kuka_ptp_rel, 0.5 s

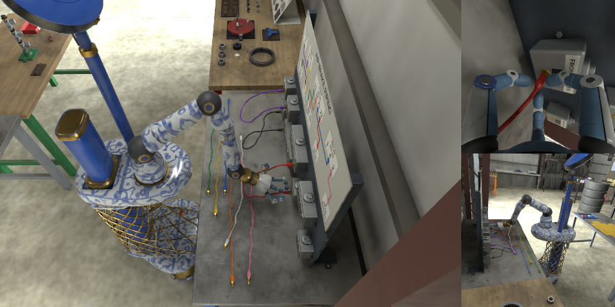R joints -23 56 -29 118 3 -50 61, 661 -63 73, 88 -17 -45, 25 -63 73, 28, tips 0 -22 133, 19 11 133, -19 11 132. Torso joints 572. Base. Camera 475 -745 1305, -4 59 -81, 100 3 -3

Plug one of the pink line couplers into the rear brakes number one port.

PTP_REL {A1 -5.13, A2 -8.15, A3 -1.83, A4 6.28, A5 3.66, A6 13.73, A7 -3.71}
GRIP(27.1)
